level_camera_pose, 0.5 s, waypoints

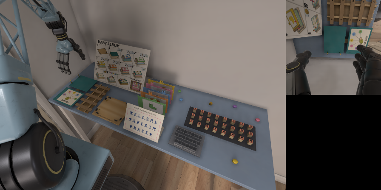R -484 554 830, 1 100 0, -44 0 -90, 141, tips 0 -83 176, 30 81 179, 0 81 179, -30 81 179. Base. Camera 1540, -3 73 68, 100 4 0
R379638458501600500456500410141t500500500i500500500m500500500r500500500 B500500500

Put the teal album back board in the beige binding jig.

R378668458500600499457499410141t500500501
